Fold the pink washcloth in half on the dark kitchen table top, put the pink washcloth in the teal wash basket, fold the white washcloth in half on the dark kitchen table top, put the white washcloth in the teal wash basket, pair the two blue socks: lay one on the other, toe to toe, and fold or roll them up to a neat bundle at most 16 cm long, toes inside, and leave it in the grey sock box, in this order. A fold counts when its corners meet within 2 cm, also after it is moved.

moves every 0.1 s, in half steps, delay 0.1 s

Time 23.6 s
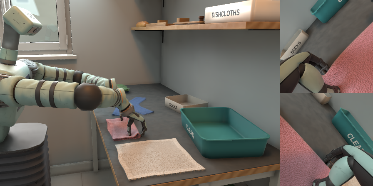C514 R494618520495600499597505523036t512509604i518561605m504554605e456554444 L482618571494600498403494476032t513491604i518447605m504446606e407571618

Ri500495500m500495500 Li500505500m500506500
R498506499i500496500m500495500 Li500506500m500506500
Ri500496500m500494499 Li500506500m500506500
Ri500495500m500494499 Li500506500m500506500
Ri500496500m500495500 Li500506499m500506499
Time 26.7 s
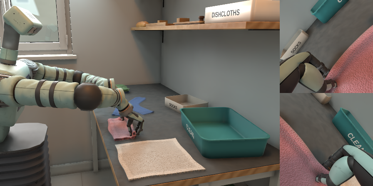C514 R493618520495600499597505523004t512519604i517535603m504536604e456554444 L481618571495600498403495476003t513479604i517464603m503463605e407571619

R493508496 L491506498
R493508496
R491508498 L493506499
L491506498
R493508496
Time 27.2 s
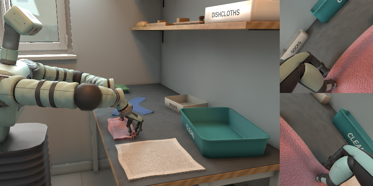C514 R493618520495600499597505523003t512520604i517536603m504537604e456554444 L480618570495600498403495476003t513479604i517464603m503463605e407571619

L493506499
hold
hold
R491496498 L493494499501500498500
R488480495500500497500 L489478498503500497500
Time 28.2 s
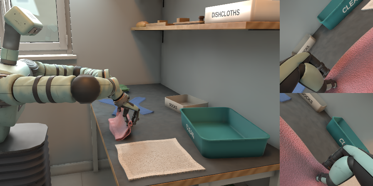C514 R489600518500600500597500524003t512520604i518536603m504537605e454544439 L476600569499600500403499475003t513479604i517464603m503463605e406561622

R490410497500500500500 L489410498
R491428498 L491428498
R491452498 L491452498
R496474499 L496474499
hold
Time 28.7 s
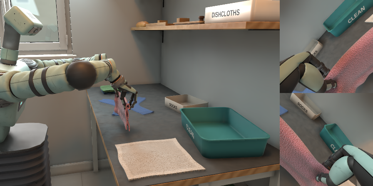C514 R487584518500600500597500524003t512520604i518536603m504537605e453534438 L474584569500600500403500475003t513479604i517464603m503463605e407551623

hold
hold
hold
hold
hold
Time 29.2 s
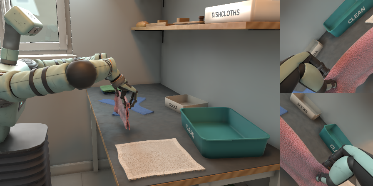C514 R487584518500600500597500524003t512520604i518536603m504537605e453534438 L474584569500600500403500475003t513479604i517464603m503463605e407551622

B506498497
B517495491
B529491484
B539487479
B546485476
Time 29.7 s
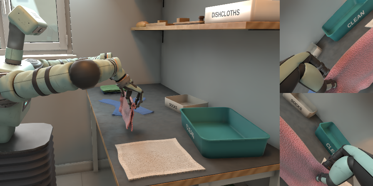C514 R496584513501600499598500521003t512520604i518536603m504537605e458535435 L485584564500600500402500479003t513479604i517464603m503463605e417552620

B551483473
B553482471
B552483472
R494496498 B548484474
B541486478
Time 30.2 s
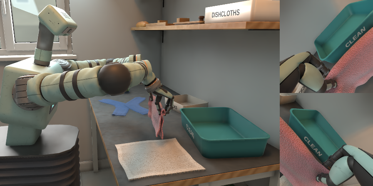C514 R529585491500600500600500510003t512520604i518536603m504537605e482534417 L524584544499600500401499490003t514479604i517464603m503463605e464551607

Lt503467486 B532489483
Rm501490494 B522493488
B510497494
hold
hold
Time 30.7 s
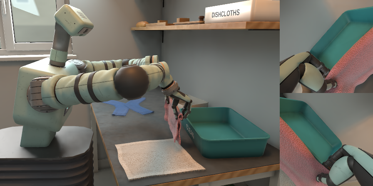C514 R539585483500600500600500506003t511520604i518536603m503537605e489534411 L536584535499600500400499494003t514479604i517463603m503463605e479551601

Rt505534486
hold
hold
hold
hold
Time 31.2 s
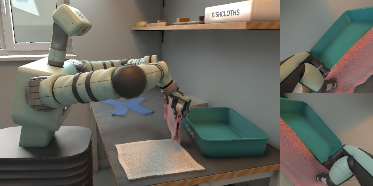C514 R539585483500600500600500506003t512520604i518536603m503537605e490535411 L536584536499600500400499493003t514479604i517463603m503463605e479551601

hold
hold
hold
hold
hold
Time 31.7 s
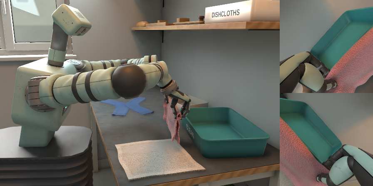C514 R538584484500600500600500506003t512520604i518536603m503537605e490535411 L535584536500600500400500493003t514479604i517463603m503463605e479551601

hold
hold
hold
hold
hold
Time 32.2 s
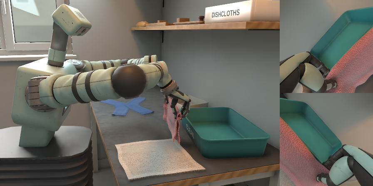C514 R538584484500600500600500506003t512520604i518536603m503537605e489535411 L535584536500600500400500493003t514479604i517463603m503463605e479551601

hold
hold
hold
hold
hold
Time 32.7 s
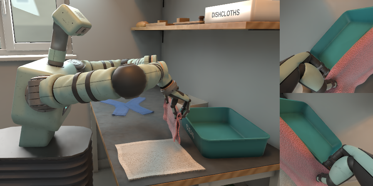C514 R538584484500600500600500506003t512520604i518536603m503537605e489535411 L535584536500600500400500493003t514479604i517463603m503463605e479551601

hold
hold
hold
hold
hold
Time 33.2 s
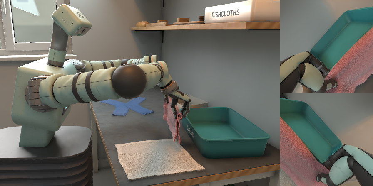C514 R538584484500600500600500506003t512520604i518536603m503537605e490535411 L535584536500600500400500493003t514479604i517463603m503463605e479551601

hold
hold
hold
R516498503500500497500 L514498502500500497500
R537500506501500496500 L537500506501500496500
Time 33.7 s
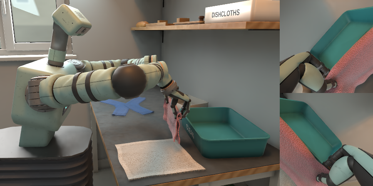C514 R539584484500600500600500506003t512520604i518536603m503537605e490535411 L536584536500600500400500493003t514479604i517463603m503463605e479551601

R566504509501500493500 L563504509501500493500
R587506512501500490500 L585508512501500490500
R592512513501498490500 L590512514499500489500
R589518510502498489500 L586520513500500487500
R573536507502500489500 L572536509500500487500
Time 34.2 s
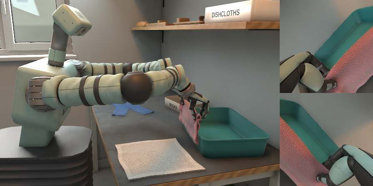C514 R560587487507600500600493507003t512520604i518536603m503537605e494541419 L557587539507600500400507493003t514479604i517463604m503463605e482556595

R559552505500500487500 L559552505500500487500
R551562505502500486500 L551562505502500486500
R548566502502500486500 L547566504500500487500
R548558502500500487500 L548558502500500487500
R553548503500500487500 L553548503502500486500
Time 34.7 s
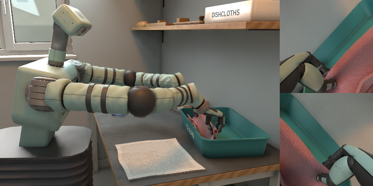C514 R578605488518598501598482507003t511521604i518536603m503537605e497555431 L575605541518598501402518493002t514478604i518463604m503463605e485567585

R556538503502500486500 L556536503502500486500
R554528502502500486500 L556528503502500486500
R550522503500500487500 L550522503500500487500m502510493
R546518502500500487500 L544516504499500489500
R533512502501500490500 L533510502501500490500
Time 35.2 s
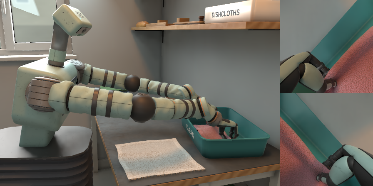C514 R594613489528596502596472507003t511521604i518537604m503538606e497564447 L591613542528596502404528493002t514478604i518462604m503463605e488570571

R518504500501500493500 L518504500501500493500
R506500500 L507500501
hold
hold
hold
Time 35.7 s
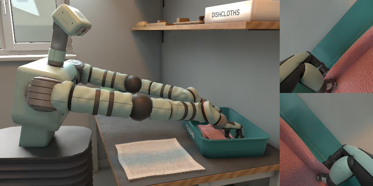C514 R598614490531595502595469507003t511521604i518537604m503538606e496565454 L594614542530595502405530494002t514478604i518462604m503462605e489569564

hold
hold
L490496499
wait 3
Rt504530489i497485491m501492494 Lt502471489i497516491m501507495
Rt503515496i500503500m500508500 Lt500486496i500498499m500493499
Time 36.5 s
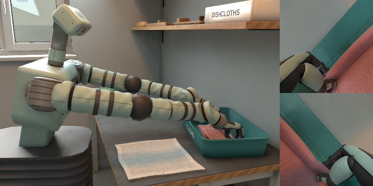C514 R598614490531595502595469507003t511521604i518537604m503538606e496565454 L594614542530595502405531494002t514478604i518462604m503462605e488569566

R493496499t501498500i501521502m500522500 Lt499503500i500480502m500478500
Rt501491501i501524502m500522500 Lt499510501i500477502m500478501
Rt501487501i499521500m500517499 Lt498514501i499480500m500482500
Rt501487501i499515499m500511499 Lt499513500i499486499m500489499
Rt501489500i499507499 Lt499510499i500493499m500494499
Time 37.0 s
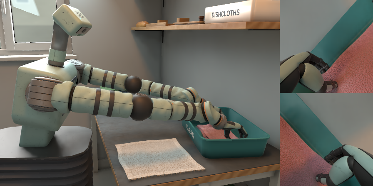C514 R598614490531595502595469507029t512518604i519560606m504560606e496565454 L594614542531595502405531494030t513483604i518441606m504440606e488569566

Rt500491500i500502500m500503500 Li500497500m500497500
Lt500505500
Rt500494500
hold
Rt500495500 L494496500t500502501
Rt500496500 Lt500501501
R493496499 L494496500t500500501
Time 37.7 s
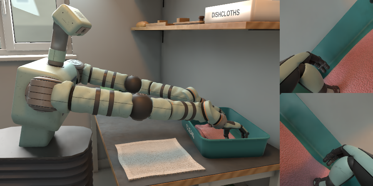C514 R598614490531595502595469507042t513511604i518566605m503566605e496565454 L594614542530595502405531494043t512490604i517434605m503434605e488569566

Rt500497500 L494494500
R493496496 Lt500499500
Rt500498501 Lt500499500
R491496498t500499501 L494494500
R493494499 Lt500499500
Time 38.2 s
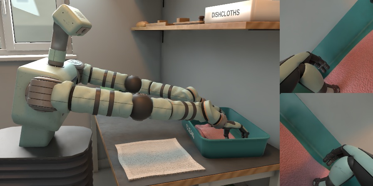C514 R598614490531595502595469506043t513510604i518566605m503566605e497565454 L594614542530595502405531494042t513489605i517434605m503434605e488569566

Rt499500500 Lt500498500
R491492498 L494492498
R490486497t499501500 L493484499t500498500
R489470498 L490470499
R486450498t500502500e507472474 L486452498
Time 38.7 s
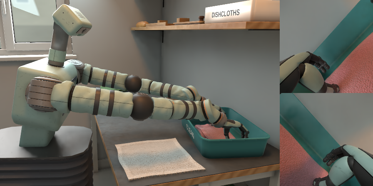C514 R597611490531595502595469506042t512511605i518566605m503566605e497563450 L593611542531595502405531493040t513487605i517434605m503434605e489568568

R479436497e506462468 L480436499e503474527
R473428498499500504500e505460470 L474428499500500503500e502466525
R467422498499500510500 L469422500499500510500
R460418497500500516500 L462418499498500517500
R450416497499500520500 L450418497499500520500
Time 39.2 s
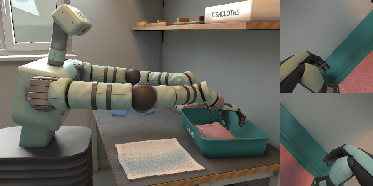C514 R592594489526596502596474506041t512513605i518566605m503566605e498553441 L588594542526597502404526493040t513487605i517434605m503434605e488562576

R439424495499500523500 L437424493499500523500
R425436496499500526500 L424436493499500523500
R410450494499500526500e491458461 L413452494498500524500e490472533
R416466494499500520500 L417466495497500521500
R436476495500500516500 L436476495500500516500
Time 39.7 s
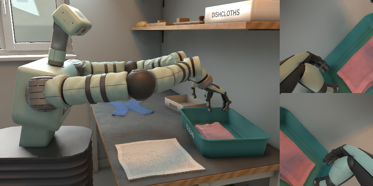C514 R572577488506600501600493506041t512513605i518566605m503566605e497541430 L568577540507600500400507493040t513487605i517434605m503434605e486552585

R462486499500500513500 L460486497501500511500
R484494500 L483494498
hold
hold
hold
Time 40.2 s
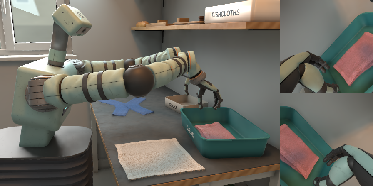C514 R565575487500600500600500506041t512513605i518566605m503566605e495537426 L561575540500600501400500493040t513487605i517434605m503434605e485550589

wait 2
R496496499 L498496499
hold
R497496500
hold
L497498500
hold
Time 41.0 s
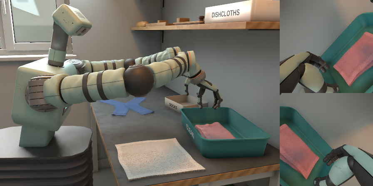C514 R565575487500600500600500506041t512513605i518566605m503566605e495537426 L561575540500600501400500493040t513487605i517434605m503434605e485550588

B497495502
B491486506
B484476511
B479467515
B474459517
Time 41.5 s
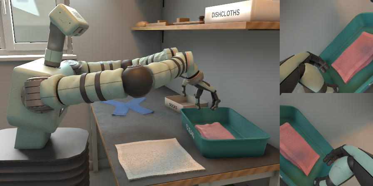C514 R560575483500600500600500509041t512513605i518566605m503566605e492537419 L554575535500600500401500490040t513487605i517434605m503434605e477550581

L497496495500500500500 B470453520
B467449522
B467447523
B467446523
B467448523
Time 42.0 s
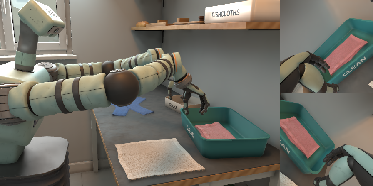C514 R546575469500600500599500517041t512513605i518566605m503566605e485537403 L537575520500600500402500482040t513487605i517434605m503434605e459550563

B469452521
B473457519
B477464516
B482473512
B488482508
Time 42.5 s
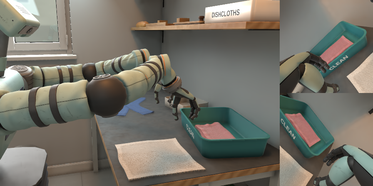C514 R535575453500600500597500524041t512513605i518566605m503566605e478537382 L522575504500600501403500475040t513487605i517434605m503434605e438550539

B495492504
hold
hold
hold
hold
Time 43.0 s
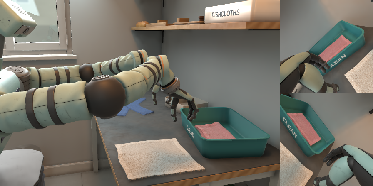C514 R534576454499600500597501525041t512513605i518566605m503566605e477537381 L521576505500600500403500474040t513487605i517434605m503434605e437550537

hold
hold
hold
L499498502
hold
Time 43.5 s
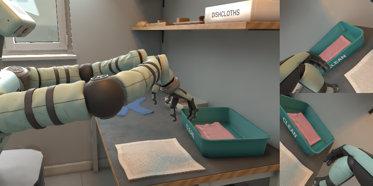C514 R534575453500600500597500525041t512513605i518566605m503566605e477537380 L521575504500600500403500474040t513487605i517434605m503434605e437550538

Rt500502500i500498500m500498500 Lt500498500i500502500m500502500
R500508497t500505500i500495500m500495500 L500508500t500495500i500505500m500505500
R507524495 L506524500t500498500i500501500m500501500
R518550494t500506499m500498499 L514550502t500489498i500507499m500503499
R525570492t500501500m500499500 L523572504t500499500i500501500m500501500
